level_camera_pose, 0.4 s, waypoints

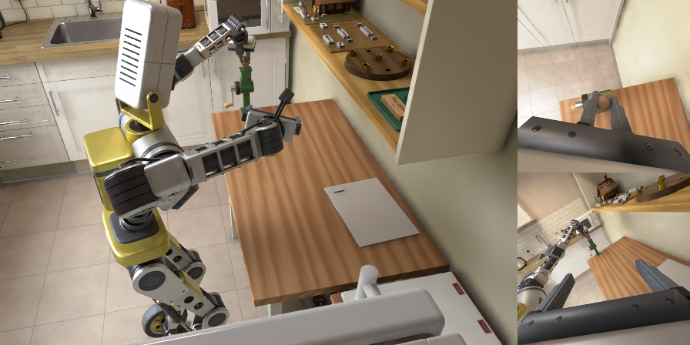R 24 562 948, 8 30 95, 97 20 -15, 110. L -76 766 1778, 11 87 48, 98 0 -21, 22. Base. Camera 1854, -1 62 79, 100 2 0
R506641487508530595597520485110 L481691694511587548598500479022 B500500500

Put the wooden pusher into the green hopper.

L481698695510587548598500479012
